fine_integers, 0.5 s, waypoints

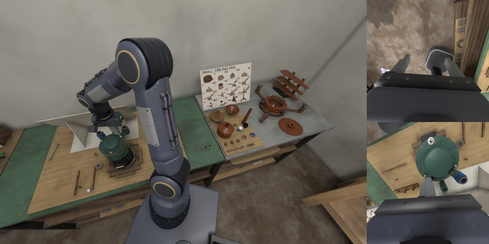R 388 -355 250, 0 0 -100, 96 27 0, 0. L 436 400 324, 0 -1 -100, 26 -96 1, 92. Base. Head -76 52. Camera -10 -74 792, 14 -60 -78, -97 -24 0
38845,-35514,25030,-19019,-24953,-22,0,43587,39981,32424,31057,4157,-91,9210,0,0,0,-13334,9008

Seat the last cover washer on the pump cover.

39228,-36244,23230,-17108,-26333,-99,282,43585,39969,32444,31059,4158,-89,9210,-23,-3,-3,-13330,9008
